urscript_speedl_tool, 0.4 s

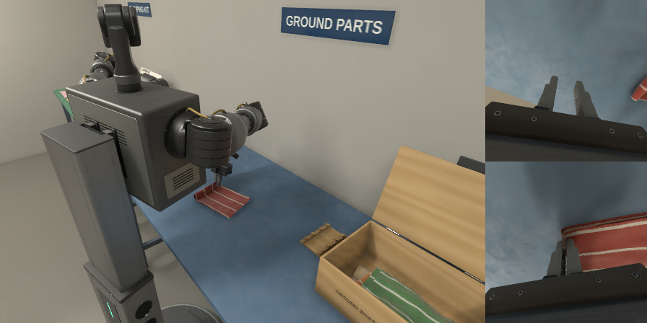R -129 775 1158, -18 98 -2, 78 13 -61, 4. L -381 641 1280, -1 100 0, 79 0 -62, 29. Base. Camera 803, -1 49 87, 100 1 0

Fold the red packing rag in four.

speedl(in_tool([0.000, -0.001, 0.000, 0.01, 0.01, 0.00]), a=5) # right
rq_move(212) # right
speedl(in_tool([0.000, 0.000, 0.000, 0.00, 0.00, 0.00]), a=5) # left
rq_move(189) # left
set_base([0.000, 0.000, 0.000])
